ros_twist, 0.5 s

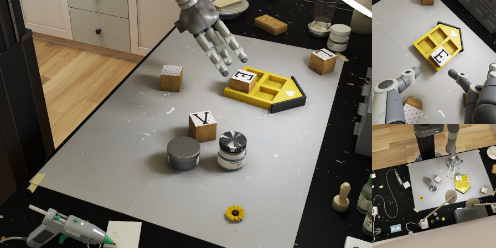R 500 217 128, 49 17 -86, 55 -82 16, 69, tips 0 -47 176, 30 125 157, 0 45 178, -30 122 159. Base. Camera 762 -943 782, -23 76 -61, 95 31 2

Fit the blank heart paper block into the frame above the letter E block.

twist: {linear: {x: -0.075, y: -0.015, z: 0.001}, angular: {x: 0.00, y: -0.01, z: 0.69}}
gripper: {position: 0.070}
thumb: {thumb_x: 0.000, thumb_y: 0.000, thumb_z: 0.000}
index: {index_x: 0.000, index_y: 0.000, index_z: 0.000}
middle: {middle_x: 0.000, middle_y: 0.000, middle_z: 0.000}
ring: {ring_x: 0.000, ring_y: 0.000, ring_z: 0.000}
cmd_vel: {linear: {x: 0.000, y: 0.000}, angular: {z: 0.000}}
